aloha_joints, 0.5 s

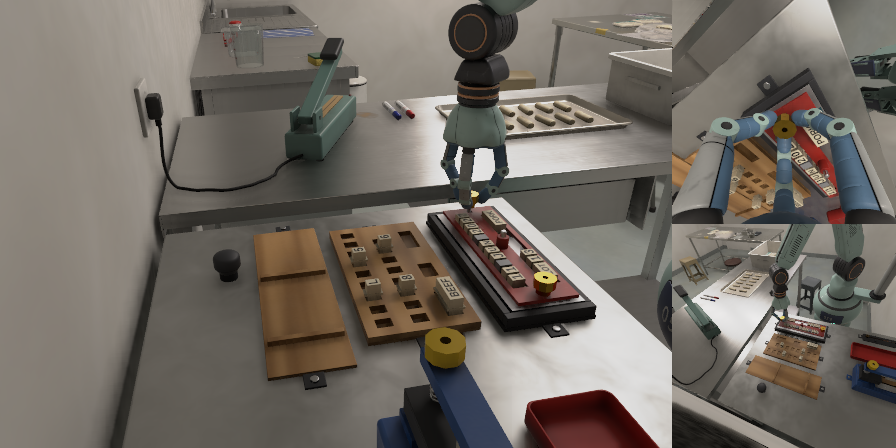R joints 39 19 124 8 33 -167, 296 -245 52, 0 1 -100, -52 85 1, 21, tips 0 -18 146, 16 9 146, -16 10 146. Torso joints 289. Base. Camera 560 527 420, -6 -89 -46, -100 8 -3
[0.673, 0.324, 2.163, 0.147, 0.569, -2.912, 0.15, 0.000, -0.018, 0.146, 0.016, 0.009, 0.146, -0.016, 0.010, 0.146, 0.289, 0.000, 0.000, 0.000]

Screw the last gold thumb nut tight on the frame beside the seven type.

[0.670, 0.337, 2.164, 0.149, 0.555, -2.912, 0.04, 0.000, -0.009, 0.142, 0.005, 0.002, 0.140, -0.006, 0.005, 0.141, 0.289, 0.000, 0.000, 0.000]
